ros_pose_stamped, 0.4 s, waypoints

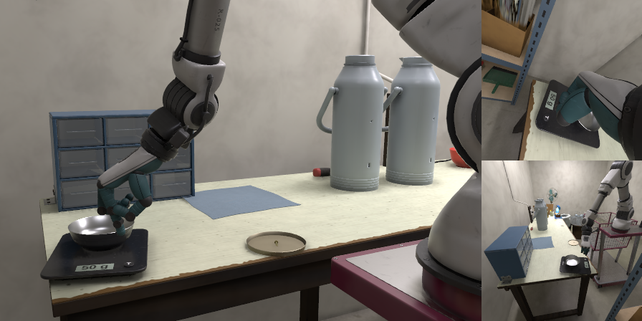R 551 -583 83, 0 0 -100, 92 -39 0, 0, tips 30 51 84, 17 51 125, 6 45 78, -10 40 74. Camera 684 160 326, -42 -89 -17, -91 42 0
pose: {position: {x: 0.5513, y: -0.5828, z: 0.0835}, orientation: {x: 0.833, y: 0.554, z: 0.000, w: 0.002}}
gripper: {position: 0.0000}
thumb: {thumb_x: 0.0299, thumb_y: 0.0514, thumb_z: 0.0838}
index: {index_x: 0.0170, index_y: 0.0506, index_z: 0.1254}
middle: {middle_x: 0.0061, middle_y: 0.0445, middle_z: 0.0779}
ring: {ring_x: -0.0103, ring_y: 0.0403, ring_z: 0.0738}

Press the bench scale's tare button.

pose: {position: {x: 0.5508, y: -0.5819, z: 0.0768}, orientation: {x: 0.833, y: 0.554, z: 0.000, w: 0.002}}
thumb: {thumb_x: 0.0229, thumb_y: 0.0451, thumb_z: 0.0810}
index: {index_x: 0.0170, index_y: 0.0486, index_z: 0.1244}
middle: {middle_x: 0.0061, middle_y: 0.0435, middle_z: 0.0739}
ring: {ring_x: -0.0103, ring_y: 0.0403, ring_z: 0.0658}
